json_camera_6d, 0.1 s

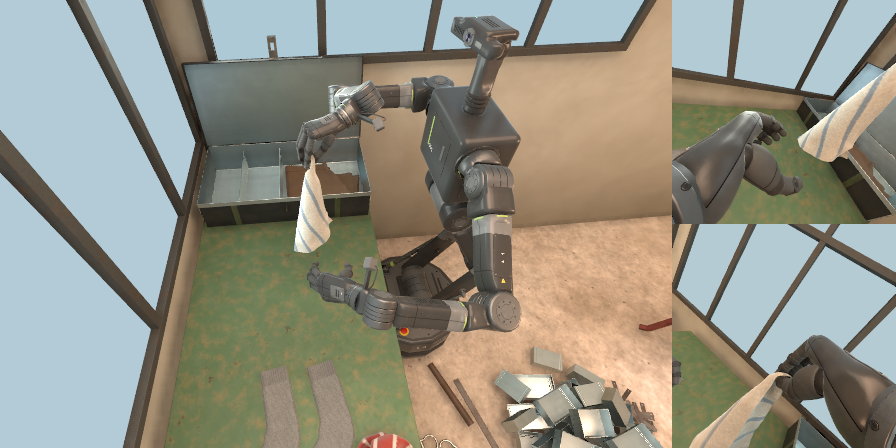R -73 -162 938, -41 78 47, -77 -2 -63, 0, tips 14 43 124, 21 51 126, 4 50 127, -13 47 122, -28 49 109. L -12 116 972, -2 -32 95, 100 -3 2, 68, tips 15 -5 124, 21 -88 125, 4 -88 126, -13 -89 122, -27 -91 109. Base. Camera 1933, 0 -64 -77
{"right": {"position": [-0.073, -0.162, 0.938], "rotation": [0.488, 0.620, -0.615, -0.773, -0.022, -0.634], "gripper": 0.000, "thumb": [0.014, 0.043, 0.124], "index": [0.021, 0.051, 0.126], "middle": [0.004, 0.050, 0.127], "ring": [-0.013, 0.047, 0.122], "little": [-0.028, 0.049, 0.109]}, "left": {"position": [-0.012, 0.116, 0.972], "rotation": [-0.019, -0.947, -0.321, 1.000, -0.026, 0.017], "gripper": 0.068, "thumb": [0.015, -0.005, 0.124], "index": [0.021, -0.088, 0.125], "middle": [0.004, -0.088, 0.126], "ring": [-0.013, -0.089, 0.122], "little": [-0.027, -0.091, 0.109]}, "base": [0.000, 0.000, 0.000]}

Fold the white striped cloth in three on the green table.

{"right": {"position": [-0.073, -0.162, 0.938], "rotation": [0.488, 0.620, -0.615, -0.772, -0.022, -0.635], "gripper": 0.000, "thumb": [0.021, 0.079, 0.102], "index": [0.018, 0.029, 0.115], "middle": [0.005, 0.035, 0.119], "ring": [-0.013, 0.048, 0.122], "little": [-0.027, 0.049, 0.109]}, "left": {"position": [-0.012, 0.116, 0.972], "rotation": [-0.019, -0.947, -0.321, 1.000, -0.025, 0.017], "gripper": 0.068, "thumb": [0.015, -0.005, 0.124], "index": [0.021, -0.088, 0.125], "middle": [0.004, -0.088, 0.125], "ring": [-0.013, -0.089, 0.122], "little": [-0.027, -0.090, 0.109]}, "base": [0.000, 0.000, 0.000]}
